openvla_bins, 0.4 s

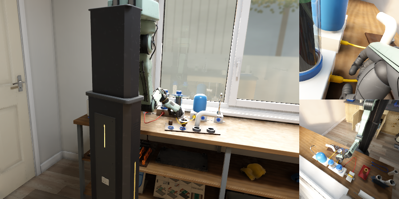R 221 143 1661, 14 83 54, 88 14 -45, 12, tips 23 34 128, 23 79 131, 8 52 89, -13 49 79. Base. Camera 542, 4 -97 -23

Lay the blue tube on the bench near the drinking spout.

103 100 110 120 63 112 27 128 128 128 128 128 128 128 128 128 128 128 128 128 128 128
